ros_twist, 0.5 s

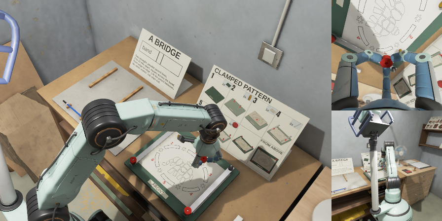R 479 -197 119, 0 1 -100, 100 9 0, 22, tips 0 -21 131, 17 9 132, -16 8 132. Base. Camera -44 -522 1147, 44 45 -78, 72 -70 1

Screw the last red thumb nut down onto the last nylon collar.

twist: {linear: {x: 0.085, y: -0.069, z: -0.004}, angular: {x: 0.00, y: 0.00, z: 1.63}}
gripper: {position: 0.008}
thumb: {thumb_x: 0.000, thumb_y: 0.000, thumb_z: 0.000}
index: {index_x: 0.000, index_y: 0.000, index_z: 0.000}
middle: {middle_x: 0.000, middle_y: 0.000, middle_z: 0.000}
cmd_vel: {linear: {x: 0.000, y: 0.000}, angular: {z: 0.000}}
